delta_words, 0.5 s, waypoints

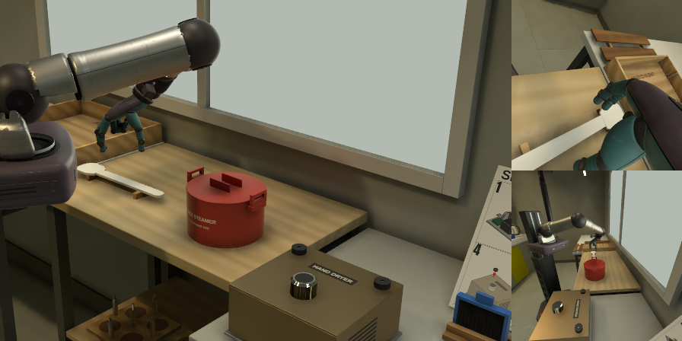R -323 618 1691, 1 100 -1, -100 1 1, 80, tips 15 -1 125, 24 94 125, 6 94 125, -10 40 66, -21 39 59. Base. Camera 735, 1 37 93, 100 -2 0

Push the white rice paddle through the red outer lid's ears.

R left 77 down 29 away 64 ccw 38 tipleft 1 open 1t500500500i500500500m500501500r500500500l500500499 B500500500
